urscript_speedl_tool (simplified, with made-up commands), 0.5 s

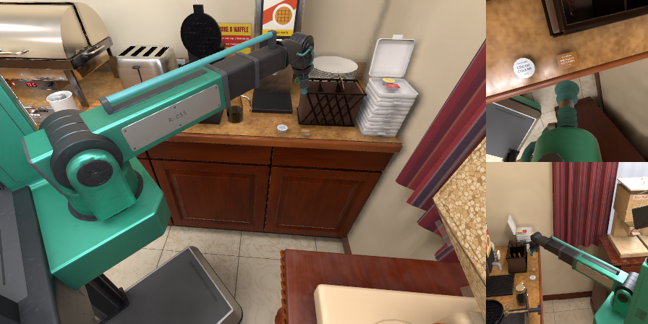R 233 420 843, 27 94 23, 96 -26 -8, 40. Camera 1474, 0 68 73, 100 0 0

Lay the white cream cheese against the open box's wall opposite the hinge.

speedl(in_tool([-0.025, -0.144, 0.135, 0.45, -0.44, 0.00]), a=5)
rq_move(0)
